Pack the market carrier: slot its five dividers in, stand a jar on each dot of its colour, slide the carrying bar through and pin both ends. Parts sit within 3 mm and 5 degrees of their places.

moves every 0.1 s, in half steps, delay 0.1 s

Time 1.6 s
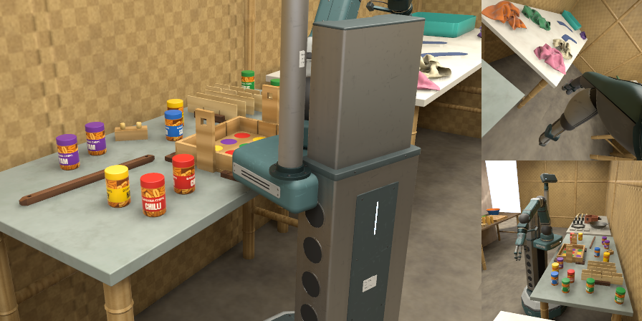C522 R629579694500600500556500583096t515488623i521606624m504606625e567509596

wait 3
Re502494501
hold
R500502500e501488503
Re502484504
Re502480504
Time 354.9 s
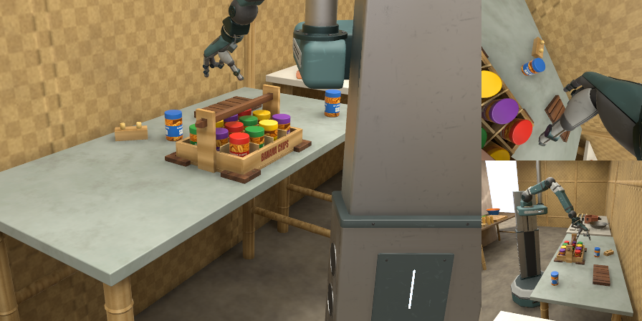C522 R478589649520592533410503544072t515488623i515606624m506543574e528472577

B567505568
B566505566
B562505560
B557504555
B550503547
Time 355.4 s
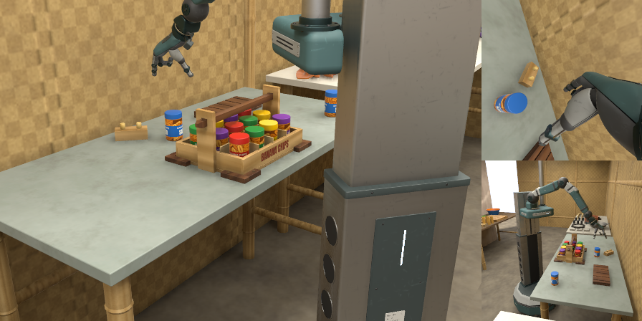C522 R439589655511592537402503521072t515488623i515606624m506543574e505472597

B541503537
B530502528
R502498499 B519502516
hold
hold
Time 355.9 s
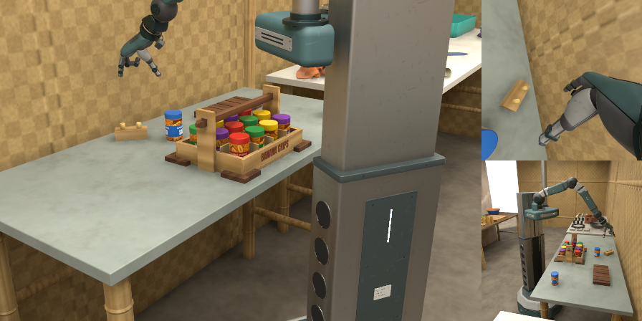C522 R420589656507592538401504510072t515488623i515606624m506543574e495472604

R503498499
hold
hold
hold
hold
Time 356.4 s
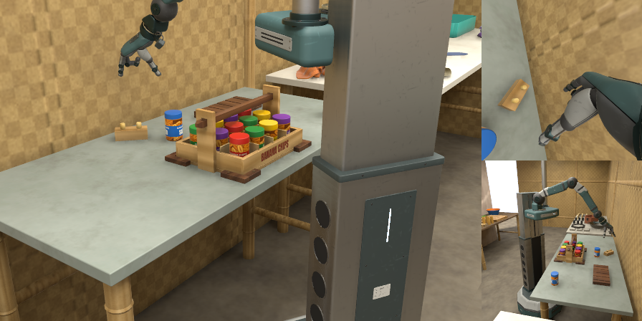C522 R421589656507592538401503510072t515488623i515606624m506543574e495472604

hold
hold
hold
B500500500
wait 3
R498502499t500501500i500498501
R487516494495504503500t500511501i500482502
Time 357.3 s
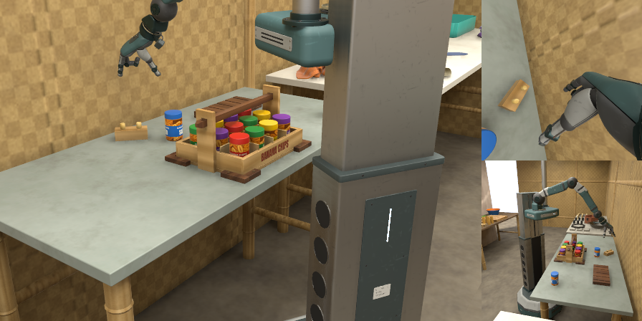C522 R421589656507592538401503510072t515488623i515606624m506543574e495472604

R474532490489510503500t500516501i500483502
R459550485484514505500t500514501i500487500
R450564480481518507500t499512500i500491499
R454574479481518507500t500513500i500489500
R462574481485516508500t500513500i500488500
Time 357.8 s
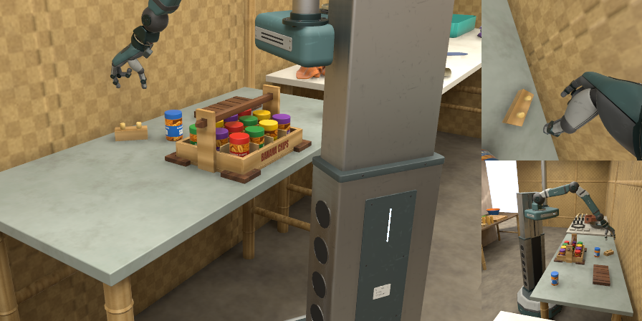C522 R412601652507597525402502521042t515507625i515584625m506543574e489488604

R475572488490510505500t500511500i500488500
R485568493494506504500t500509500i500495500
R495556496t500507500i500495500
R499542497t501506499i501490499m500500499
R500522500t500503500i500497500m500501500
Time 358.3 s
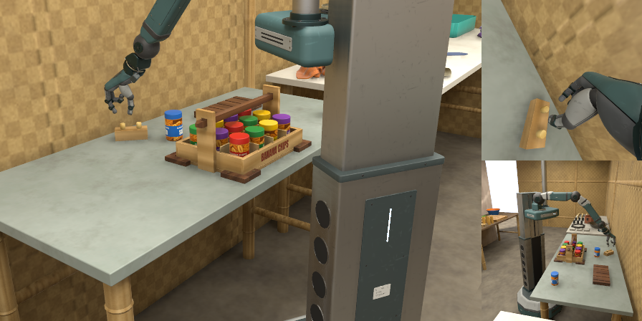C522 R407618650506598518404501528020t515523625i515571625m506543574e486505604

R500508500t501510498i501490498m500500499
Rt499500500i500503500m500500501
Rt500498500
Ri499505501
hold
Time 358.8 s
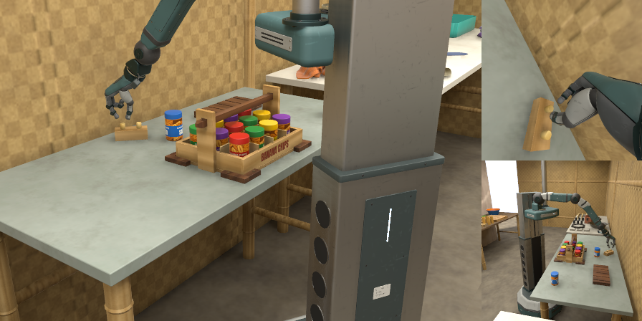C522 R407620649505598518404500528015t515526624i516568625m506544574e486506604

hold
R500514500
R499528502
R500534500
R500528500
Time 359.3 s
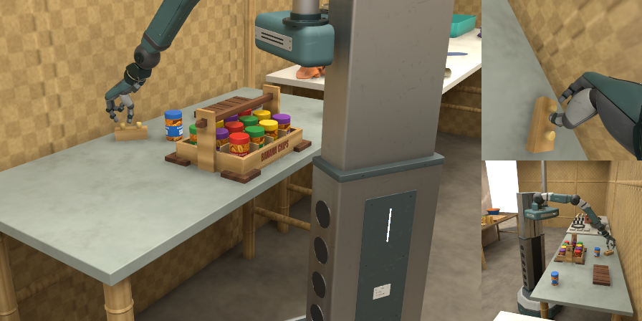C522 R406625650506598518404500528017t515525624i515569625m506544575e486510604

R502518501
hold
R500500500
hold
Rt500505500i500495500
Rt500510500
Rt500504500i500495500
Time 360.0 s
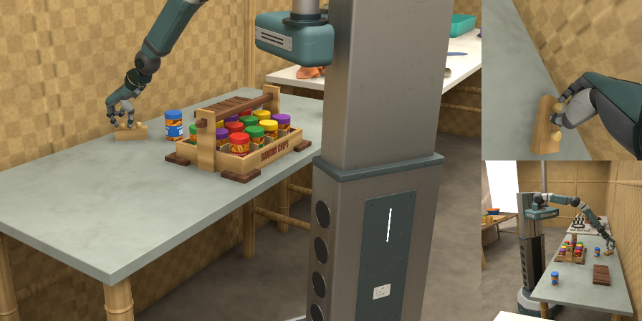C522 R407627650505598518404500528013t515527624i515567626m506544574e486513604

Rt500503500i501495500
Rt500503500i501495500
Rt500503500i500496500
Rt500501500i500497499
Rt500505498i500493497m500500498
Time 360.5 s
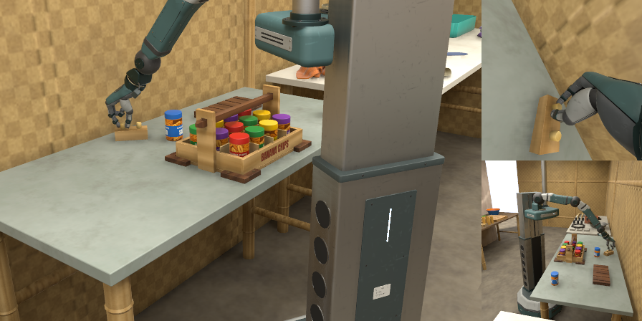C522 R407627650505598518404500528005t515532624i516561626m506544575e486513604

R500498500t501510497i502489496m500500497
R500484500t501512496i502489496m500500497
R500466500i502489497m500500497
R502454501m500500497
R500446500m500500497
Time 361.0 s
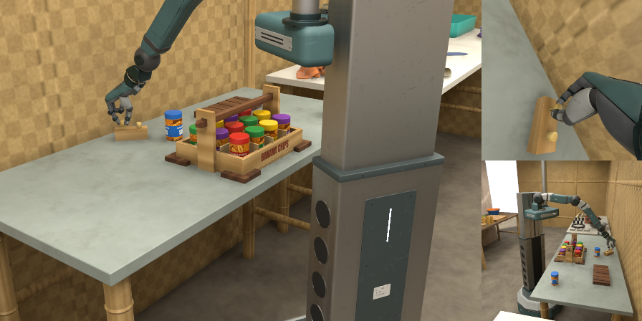C522 R406623650505598518404500528003t515534624i516559625m506544571e486507604

R499430496m500500497
R499416491500498500500
R500406481m500500497
R498404472500496500500
R496406467501494498500m500500497
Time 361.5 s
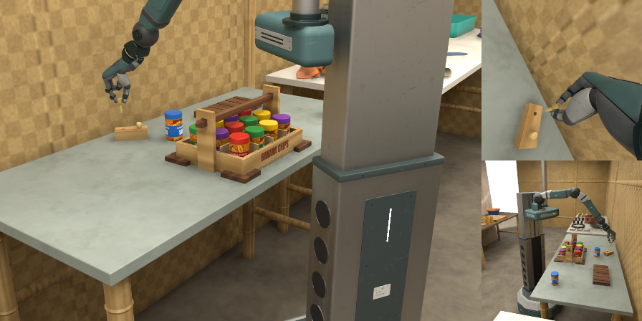C522 R406602647504598519404499527003t515534624i516559625m507544566e488486601

R495414465499494497500
R497434472
R498454480500498500500m500501498
R499476489500498500500
hold
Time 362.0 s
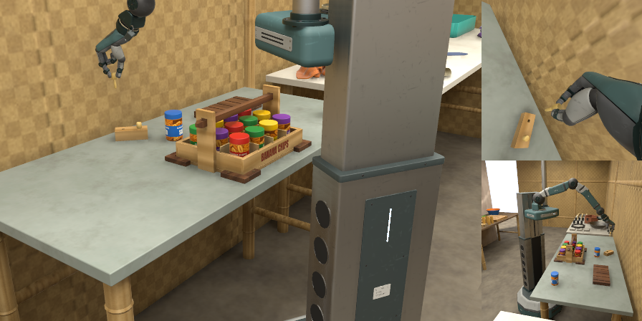C522 R405584640504598519403499523003t515534624i516559625m507545563e491472597

hold
hold
B498500498
B491500493
B481500485
